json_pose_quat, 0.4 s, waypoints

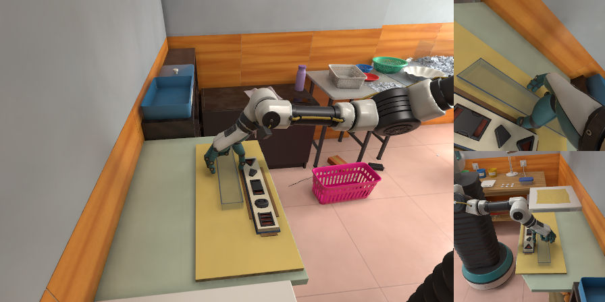R 519 -538 890, 0 0 -100, 99 -17 0, 69, tips 15 5 125, 24 89 125, 6 89 125, -10 40 66, -21 40 59. Base. Camera 667 31 1371, -21 -79 -58, -96 27 -2
{"arm": {"position": [0.519, -0.538, 0.890], "rotation": [0.001, 0.765, 0.644, 0.001], "gripper": 0.069, "thumb": [0.015, 0.005, 0.125], "index": [0.024, 0.089, 0.125], "middle": [0.006, 0.089, 0.125], "ring": [-0.010, 0.040, 0.066], "little": [-0.021, 0.040, 0.059]}, "base": [0.000, 0.000, 0.000]}

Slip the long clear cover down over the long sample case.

{"arm": {"position": [0.519, -0.539, 0.891], "gripper": 0.056, "thumb": [0.015, 0.011, 0.125], "index": [0.024, 0.080, 0.125], "middle": [0.006, 0.081, 0.125], "ring": [-0.010, 0.040, 0.065]}}
